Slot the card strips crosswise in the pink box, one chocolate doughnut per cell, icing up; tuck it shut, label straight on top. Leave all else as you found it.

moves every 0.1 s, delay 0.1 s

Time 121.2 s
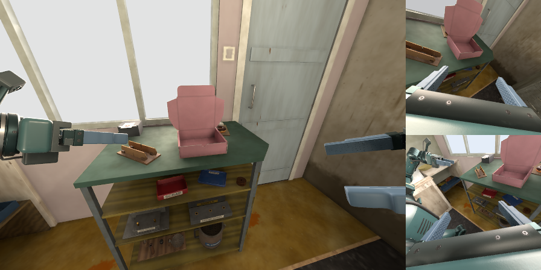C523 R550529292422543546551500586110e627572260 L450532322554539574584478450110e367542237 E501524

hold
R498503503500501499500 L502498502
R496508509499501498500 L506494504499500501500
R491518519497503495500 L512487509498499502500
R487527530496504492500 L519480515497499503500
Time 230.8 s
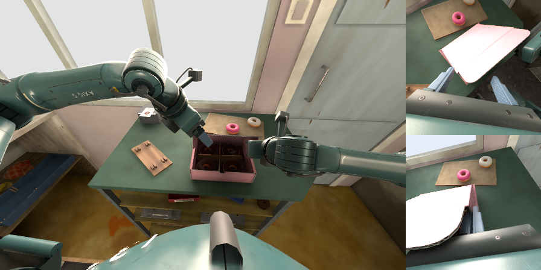C541 R548584336504567574600498496002e618551279 L501564327541588526551501414094e405531308 E506541

L517498500495519499500
L519499501495518498500
L520500501495518498500
L522501501495519498500
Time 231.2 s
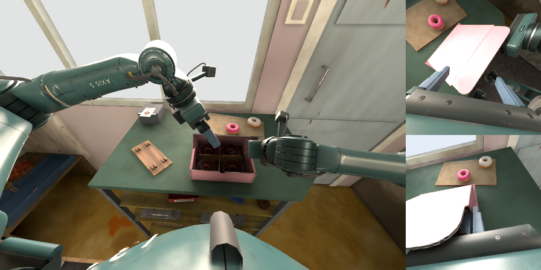C541 R548584336504567574600498496002e618551279 L508563327547588507527494404104e411534311 E506541

L524503500495519498500
L524504501495517497500
L520507501496514498500
L513511501497509499500
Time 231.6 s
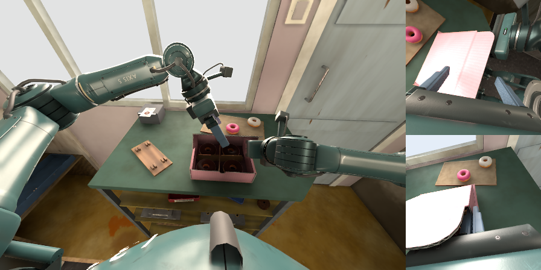C541 R548584336504567574600498496002e618551279 L518564328550586488501486401104e421538316 E506541

L507515500499505499500
L503515500
L500510500
hold
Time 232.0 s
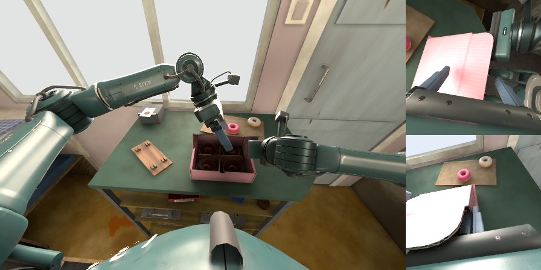C541 R548584336504567574600498496002e618551279 L521570328549585483494484401104e423541316 E506541

hold
L500500500
R500501500500500501514
hold
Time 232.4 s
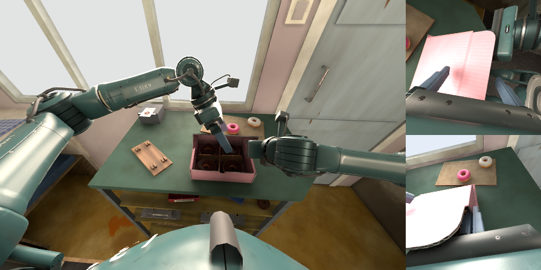C541 R548584336504567574600498496003e618551279 L521570328549585484494484401104e423541316 E506541

hold
hold
R500498499
R499494494
R499490489
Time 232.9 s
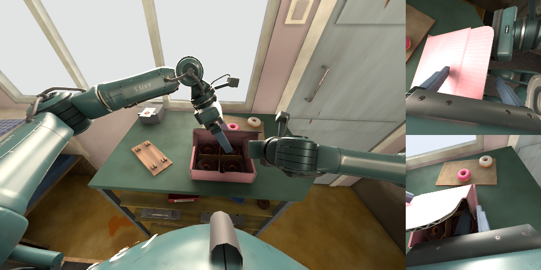C541 R548584335504567574600499496016e618551279 L521570328550585484494485401104e423541316 E506541

R499488485500501499500
R502487484
R513491489
R526498496
